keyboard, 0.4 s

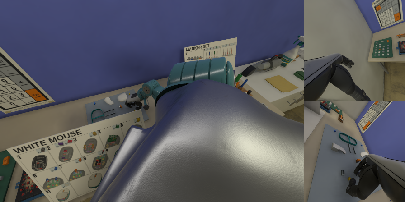R -108 609 432, 0 100 0, -96 0 28, 8, tips 17 30 106, 18 63 107, 7 44 74. L -502 215 -375, 0 100 0, 93 0 -36, 96, tips 15 12 123, 21 -106 124, 4 -106 125. Base. Head -69 51. Camera 1455, 0 78 63, 100 0 0

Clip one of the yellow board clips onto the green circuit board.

R> f16 x2 thumb 0 1 0 index 0 -1 0
